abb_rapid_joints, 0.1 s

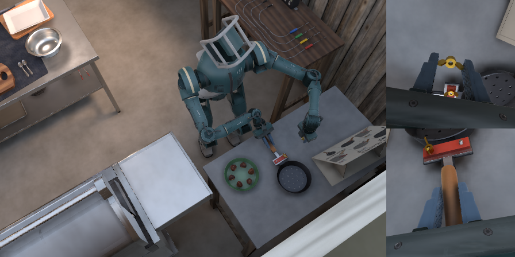R joints 72 3 -95 100 17 -86 -90, 487 105 954, 80 16 -58, 19 -98 -1, 23. L joints 85 42 -74 79 -96 102 129, 543 268 1025, 0 0 -100, 100 6 0, 34. Torso joints 415. Base. Camera 1058 -484 2849, -40 10 -91, 37 93 -6
T_ROB_R: MoveAbsJ [72.0,3.3,-94.6,100.4,16.9,-86.1,-89.5], vmax, fine, tool0;
T_ROB_R: g_MoveTo 22.8;
T_ROB_L: MoveAbsJ [84.9,42.3,-73.8,78.9,-96.1,101.6,128.7], vmax, fine, tool0;
T_ROB_L: g_MoveTo 34.4;
Set_torso [414.9];
Set_base [0.0,0.0,0.0];

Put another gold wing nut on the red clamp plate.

T_ROB_R: MoveAbsJ [72.1,3.5,-94.8,100.5,16.8,-85.6,-89.9], vmax, fine, tool0;
T_ROB_R: g_MoveTo 0.0;
T_ROB_L: MoveAbsJ [84.4,33.2,-74.6,74.2,-97.9,100.3,144.0], vmax, fine, tool0;
T_ROB_L: g_MoveTo 0.0;
Set_base [-0.1,0.0,0.0];
